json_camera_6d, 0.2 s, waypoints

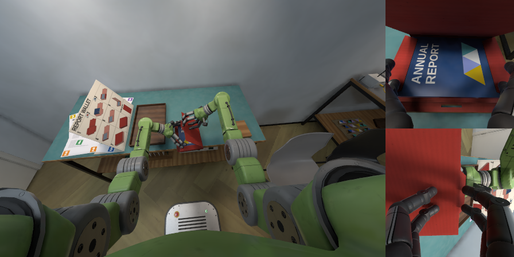R -35 -26 798, -74 48 47, -65 -34 -68, 40, tips 18 -28 147, 18 28 147, -18 28 147, -18 -28 147. L -64 38 881, 82 22 53, 16 80 -57, 126, tips 18 92 134, 18 -92 135, -18 -93 134, -18 93 134. Base. Head -5 55. Camera 782, 0 -57 -82
{"right": {"position": [-0.035, -0.026, 0.798], "rotation": [0.162, 0.807, -0.568, -0.653, -0.344, -0.675], "gripper": 0.040, "thumb": [0.018, -0.028, 0.147], "index": [0.018, 0.028, 0.147], "middle": [-0.018, 0.028, 0.147], "ring": [-0.018, -0.028, 0.147]}, "left": {"position": [-0.064, 0.038, 0.881], "rotation": [0.556, -0.551, -0.622, 0.157, 0.805, -0.572], "gripper": 0.126, "thumb": [0.018, 0.092, 0.134], "index": [0.018, -0.092, 0.135], "middle": [-0.018, -0.093, 0.134], "ring": [-0.018, 0.093, 0.134]}, "base": [0.000, 0.000, 0.000], "head": [-0.088, 0.959]}

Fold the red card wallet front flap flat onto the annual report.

{"right": {"position": [-0.041, -0.013, 0.817], "rotation": [0.157, 0.810, -0.565, -0.670, -0.333, -0.664], "gripper": 0.040, "thumb": [0.018, -0.028, 0.147], "index": [0.018, 0.028, 0.147], "middle": [-0.018, 0.028, 0.147], "ring": [-0.018, -0.028, 0.147]}, "left": {"position": [-0.066, 0.036, 0.876], "rotation": [0.556, -0.549, -0.624, 0.157, 0.807, -0.570], "gripper": 0.126, "thumb": [0.018, 0.092, 0.134], "index": [0.018, -0.092, 0.134], "middle": [-0.018, -0.093, 0.133], "ring": [-0.018, 0.092, 0.135]}, "base": [0.000, 0.000, 0.000], "head": [-0.090, 0.959]}
